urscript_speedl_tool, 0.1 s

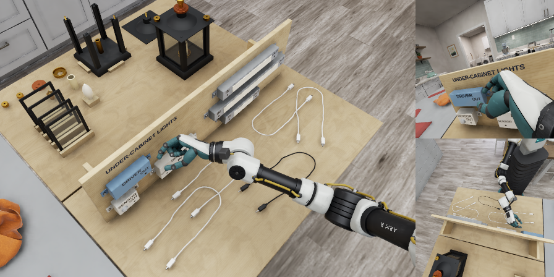R -129 856 514, -81 44 -39, -55 -37 75, 12, tips 15 27 124, 16 66 125, 6 43 75, -10 40 66, -21 39 60. Base. Camera 1058, 0 82 57, 100 0 0

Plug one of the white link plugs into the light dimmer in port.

speedl(in_tool([-0.133, -0.097, 0.046, 0.40, -0.30, 0.31]), a=5)
rq_move(221)
set_thumb([0.000, 0.000, 0.000])
set_index([0.000, 0.000, 0.000])
set_middle([0.000, 0.000, 0.000])
set_ring([0.000, 0.000, 0.000])
set_little([0.000, 0.000, 0.000])
set_base([0.000, 0.000, 0.00])
